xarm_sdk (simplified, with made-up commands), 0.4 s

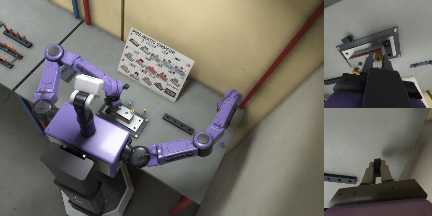R 563 -545 91, 0 0 -100, 25 -97 0, 19. L 308 20 119, 0 0 -100, 55 84 0, 28. Base. Camera -320 -342 1547, 46 8 -88, 40 -91 13
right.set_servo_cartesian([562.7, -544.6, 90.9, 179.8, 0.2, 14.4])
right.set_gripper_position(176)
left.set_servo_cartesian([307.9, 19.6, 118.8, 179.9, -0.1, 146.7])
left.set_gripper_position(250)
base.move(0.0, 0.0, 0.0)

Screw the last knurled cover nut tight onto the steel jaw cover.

right.set_servo_cartesian([562.6, -544.7, 91.3, 179.8, 0.1, 14.4])
right.set_gripper_position(4)
left.set_servo_cartesian([308.3, 19.3, 118.9, 179.9, -0.1, 214.7])
